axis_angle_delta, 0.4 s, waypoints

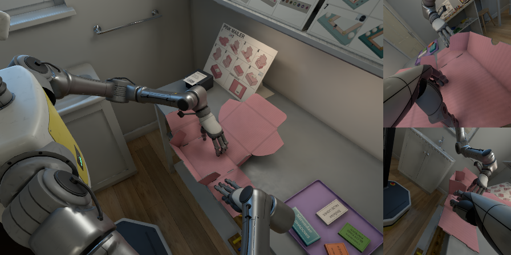R 497 -264 815, 0 10 -100, 0 100 10, 37, tips 30 105 101, 29 155 104, 5 160 117, -19 156 105. L 596 34 817, 1 -1 -100, -12 99 -1, 89, tips 10 2 134, 25 -104 136, 7 -103 134, -11 -105 131. Base. Camera 212 -546 1637, 32 63 -71, 86 -51 -7

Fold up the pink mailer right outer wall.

right position: -2.0 -10.0 -0.7; rotation: -0.64 0.20 -0.74 0.7; gripper: 3.8; thumb: 0.0 0.0 0.0; index: 0.0 0.0 -0.1; middle: 0.0 0.6 -0.7; ring: 0.0 0.0 0.0
left position: -0.1 0.2 -0.8; rotation: 0.81 0.59 0.03 1.0; gripper: 9.0; thumb: 0.0 0.1 0.0; index: 0.0 0.1 0.0; middle: 0.0 -0.1 0.1; ring: 0.0 0.0 0.0
base: 0.0 0.0 0.0
